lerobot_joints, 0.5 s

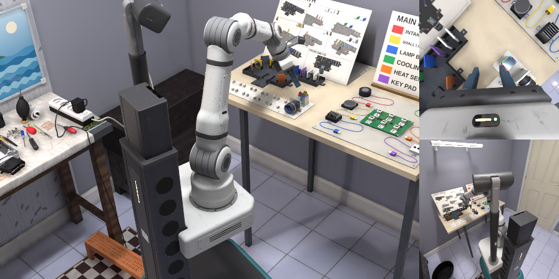R joints -28 12 107 -27 49 69, 557 167 880, 38 -18 -91, -43 -90 0, 46. Torso joints 273. Base. Camera -692 -1308 1968, 41 71 -57, 84 -54 -7
{"j1.pos": -27.7, "j2.pos": 12.3, "j3.pos": 106.7, "j4.pos": -27.2, "j5.pos": 48.7, "j6.pos": 69.2, "grip.pos": 42, "t1.pos": 273.0, "forward.pos": 0.0, "left.pos": 0.0, "turn_left.pos": 0.0}

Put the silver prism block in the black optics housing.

{"j1.pos": -16.5, "j2.pos": 5.1, "j3.pos": 116.2, "j4.pos": -7.2, "j5.pos": 33.6, "j6.pos": 13.9, "grip.pos": 42, "t1.pos": 272.9, "forward.pos": 0.0, "left.pos": 0.0, "turn_left.pos": 0.0}
